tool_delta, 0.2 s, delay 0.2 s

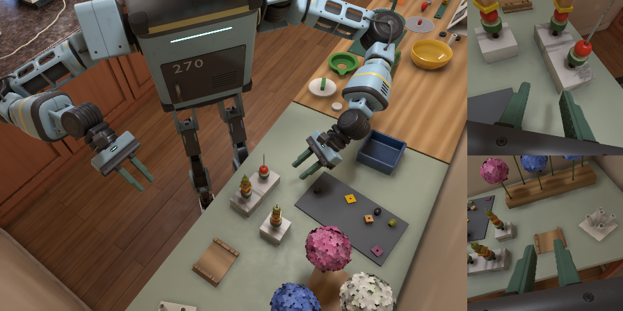R -269 681 434, 64 58 -51, -63 0 -78, 24. L 144 871 579, -71 65 -28, -34 3 94, 39. Base. Camera 972, -6 80 59, 100 7 0

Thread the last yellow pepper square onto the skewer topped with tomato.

R500500500 L439439452494478502500 B500500500
